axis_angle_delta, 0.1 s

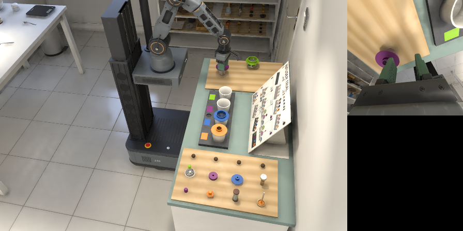R 428 1 131, 0 -1 -100, -27 -96 1, 45. Base. Camera 541 -1440 1268, -20 65 -73, 97 22 -8

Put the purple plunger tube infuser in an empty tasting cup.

position: -0.3 4.8 -0.6; rotation: 0.42 -0.06 0.91 1.7
base: 0.0 0.0 0.0
